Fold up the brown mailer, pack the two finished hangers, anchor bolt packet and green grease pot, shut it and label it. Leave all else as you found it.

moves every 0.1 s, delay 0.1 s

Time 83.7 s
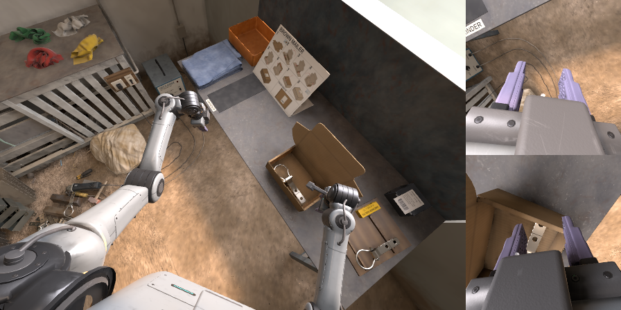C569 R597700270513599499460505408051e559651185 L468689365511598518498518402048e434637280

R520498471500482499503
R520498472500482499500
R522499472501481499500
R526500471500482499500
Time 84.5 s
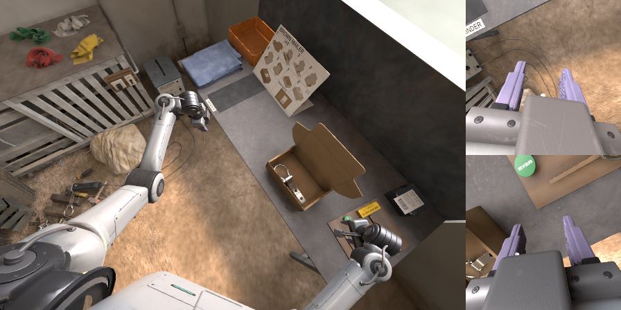C569 R620700244514599508514506401054e543652183 L468689365511598518498518402048e434637280

R549503480498492500500
R549504482498493500500
R549504481498493500500
R549504481498493500500
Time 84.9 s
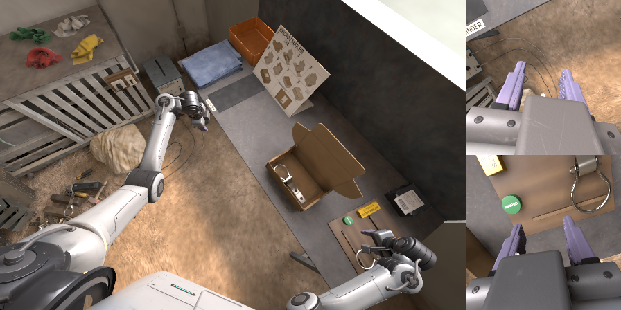C569 R641702235512599508527504404054e554652193 L468689365511598518498518402048e434637280

R548505482497493500500e546492500
R545510483497494500500e547489494
R540518485498494500500
R524532490
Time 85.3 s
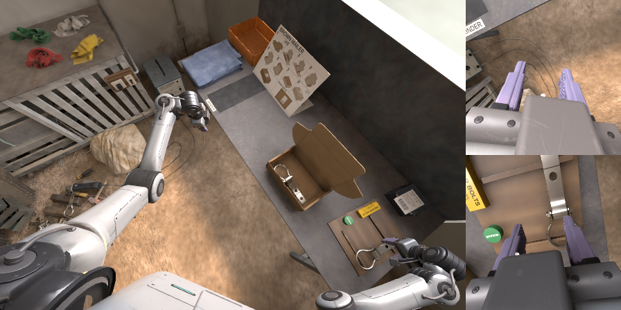C569 R662705227511599505537501407054e573648194 L468689365511598518498518402048e434637280

R509539496500499499500
R500528499
hold
hold
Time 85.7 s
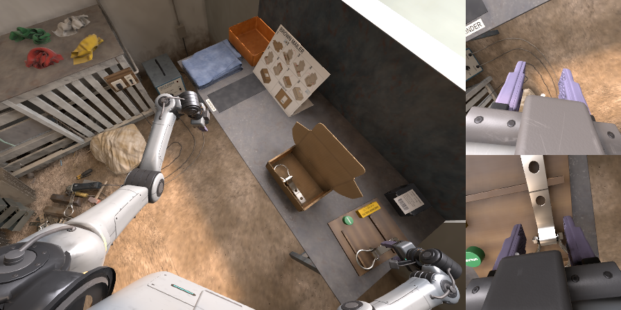C569 R669718224511599505540500409054e582645190 L468689365511598518498518402048e434637280

hold
hold
hold
R500514501
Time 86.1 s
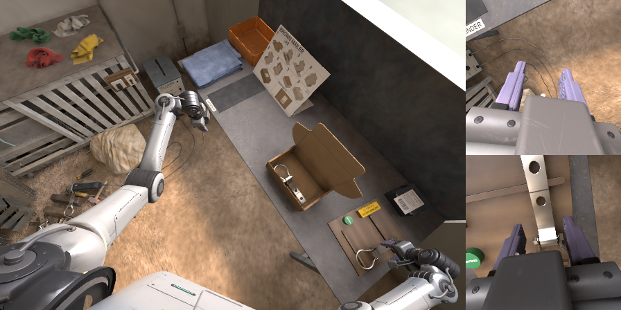C569 R669718224511599505540500408054e582645190 L468689365511598518498518402048e434637280

R500528501
R499528500
R500521500
R500512500
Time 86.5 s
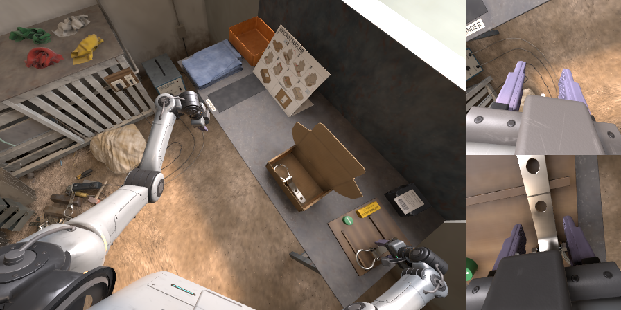C569 R669727224511599505540500409054e585644189 L468689365511598518498518402048e434637280

hold
hold
R500500500500499500474
hold
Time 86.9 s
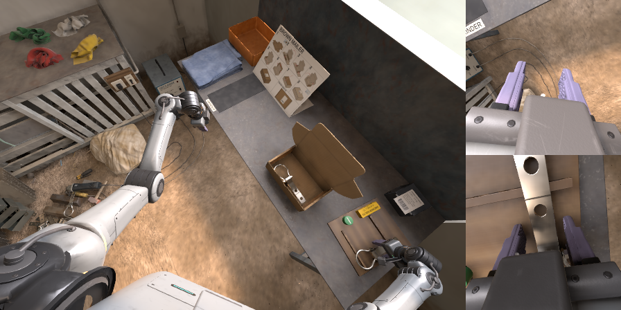C569 R669730224511599505540500409054e586644189 L468689365511598518498518402048e434637280

R500500500500500500500
hold
hold
hold
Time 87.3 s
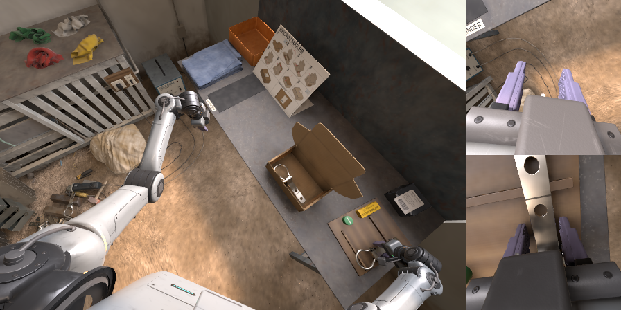C569 R669730224511599505541500409036e586644189 L468689365511598518498518402048e434637280

hold
hold
R500500500500500500490
R500500500500500500490
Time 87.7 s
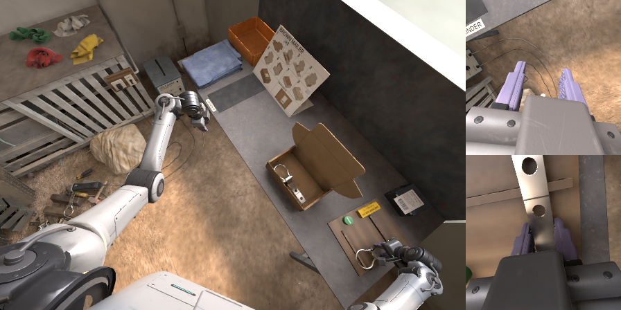C569 R669730224511599505541500409029e586643189 L468689365511598518498518402048e434637280

R500500500500500500490
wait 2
R501483501
R502464502
R504452502
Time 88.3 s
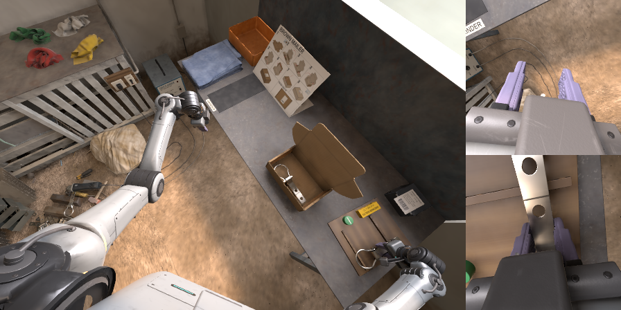C569 R669725225511599505541500409029e585644189 L468689365511598518498518402048e434637280

R503448502500501500500
R496450503500505500500
R486457504500510501500
R475473506500514501500
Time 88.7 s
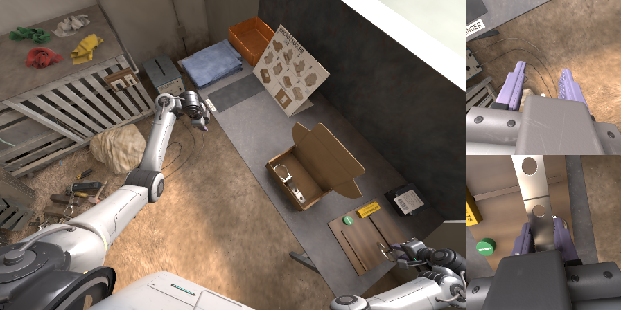C569 R668704226512599505536500407029e579646193 L468689365511598518498518402048e434637280

R468488506500517500500
R464495506500519500500
R465497506500519500500
R466497507500518501500
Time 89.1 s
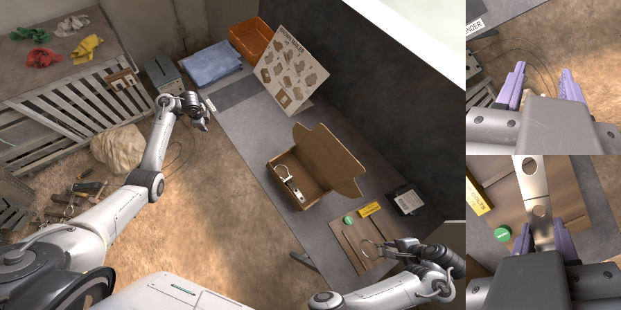C569 R653699228513599502510500401029e566650194 L468689365511598518498518402048e434637280

R465497507500518501500
R465498507500519500500
R465498506500519500500
R466497507500518501500
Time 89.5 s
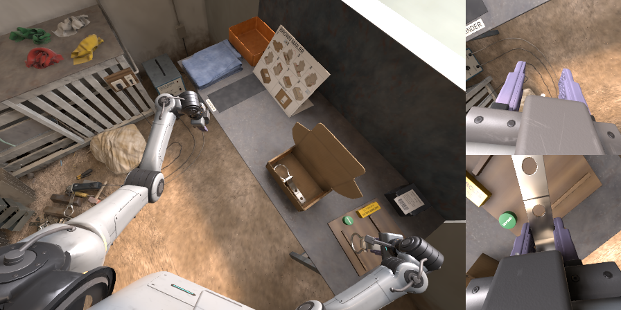C569 R638698231513599498481500402029e555652187 L468689365511598518498518402048e434637280

R468496510501518501500
R471496514501518502500
R473495516502518503500e493500501
R477493520503518503500e494501507
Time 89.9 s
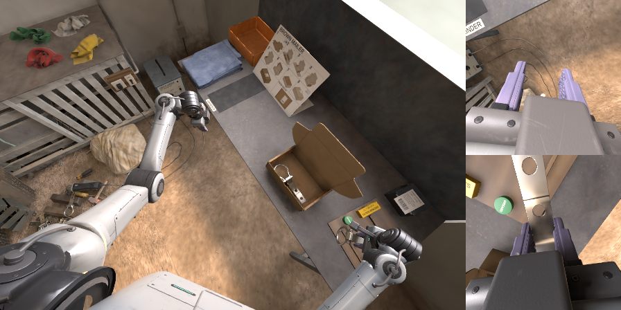C569 R624697236510599496455501411029e550652181 L468689365511598518498518402048e434637280

R480492524503518504500e497501511
R484491527504518504500e500501515
R486490530504517504500
R485490531504517504500
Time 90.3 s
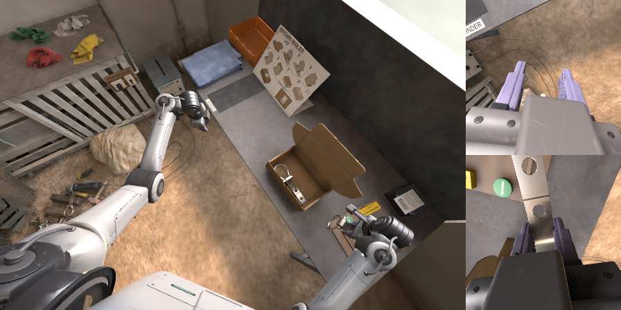C569 R615693247504600499432502427029e548652185 L468689365511598518498518402048e434637280

R486490532505517504500
R484491535505517505500
R482491540505517504500
R480492545505514502500
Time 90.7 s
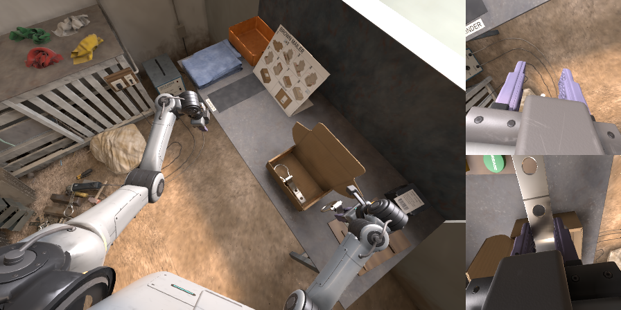C569 R608689262498600506415501448029e549652193 L468689365511598518498518402048e434637280

R478494548504510501500
R477497548503507500500
R477499548502504498500
R476500548502502498500
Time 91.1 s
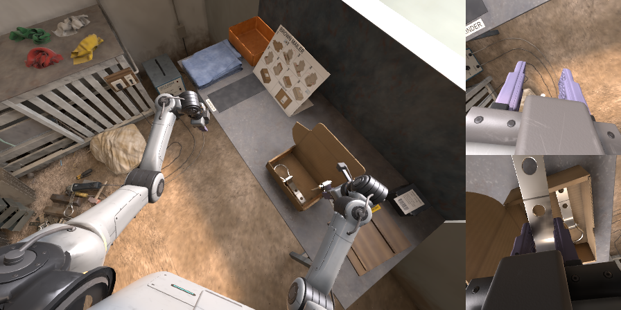C569 R599688283498599511408503461029e552651201 L468689365511598518498518402048e434637280

R476500548503502498500
R476499548503503498500
R477500547502503498500
R478504545502502498500
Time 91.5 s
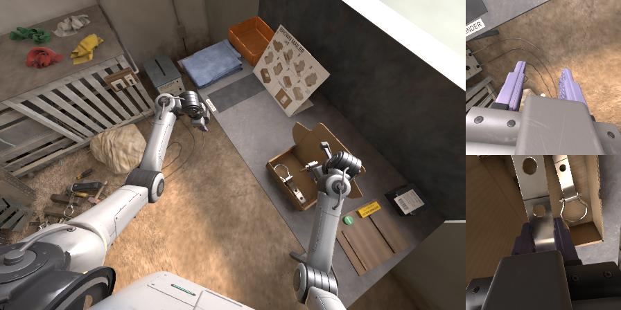C569 R588688305503599513406507466029e557649212 L468689365511598518498518402048e434637280

R480510539501501498500
R486519526500501499500
R494527513
R497530506499500499500
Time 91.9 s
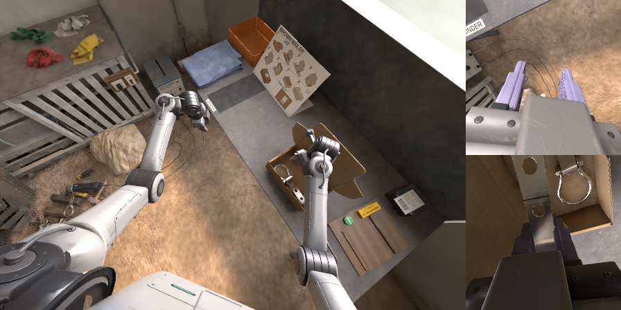C569 R581695319505599513406509468029e557644224 L468689365511598518498518402048e434637280

R498530503498499499500
R498530503
R498528502499500500500
R498516501e502497504
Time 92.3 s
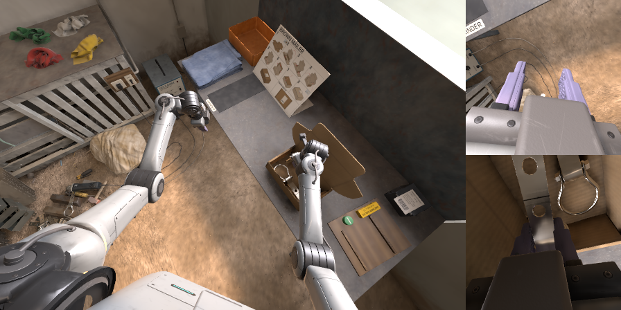C569 R580709320506599511406509468029e555642228 L468689365511598518498518402048e434637280

R500504501e503499500
Re501501499
hold
R501499499500500500500
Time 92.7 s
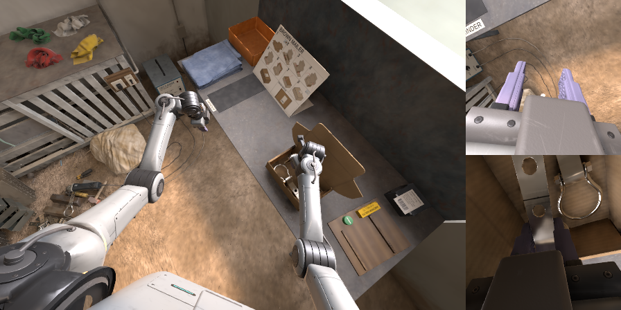C569 R580712321506599510406509468029e556642229 L468690365511598518498518402048e434637280

R506500491498500499500
R511503481495500498500
R513507477494501498500
R513510478494501498500
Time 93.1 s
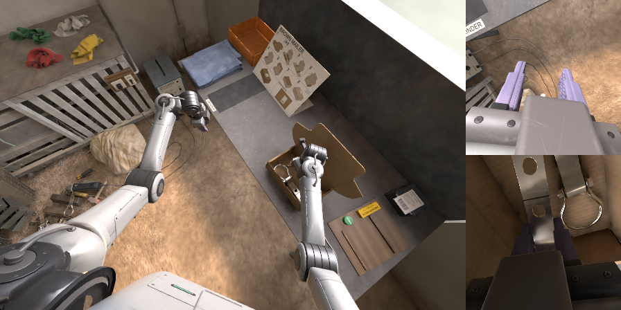C569 R583713315508600505406509467029e557643227 L468689365511598518498518402048e434637280

R511515481494501498500
R510522482493501497500
R506524486494500497500
R503524490495500499500
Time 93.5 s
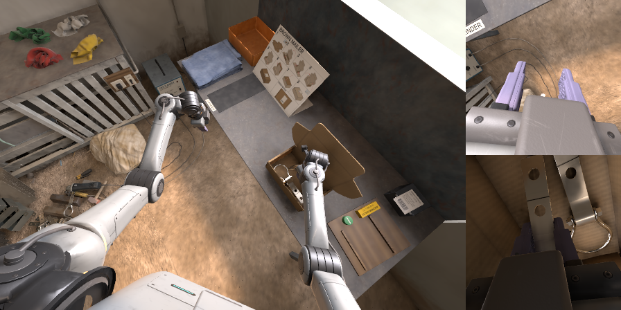C569 R588720307511599497406510468029e560643224 L468690365511598518498518402048e434637280

R503519495
R503517497
R501515497
R499513498501500500514
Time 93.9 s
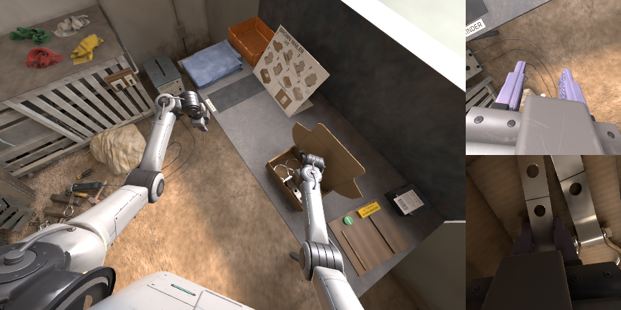C569 R589729305512599493406509468030e561642227 L468689365511598518498518402048e434637280

R499507500
hold
R500500501
hold
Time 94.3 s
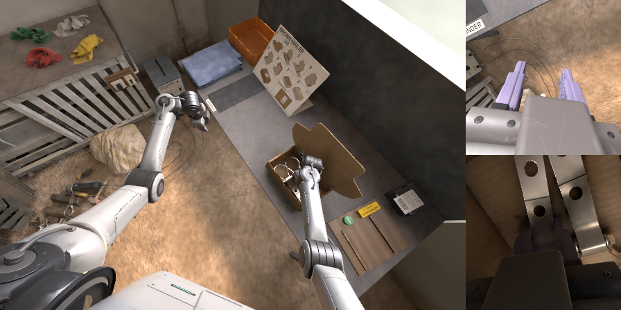C569 R589731304512599493406509468034e560641228 L468689365511598518498518402048e434637280

hold
hold
hold
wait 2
R500496500
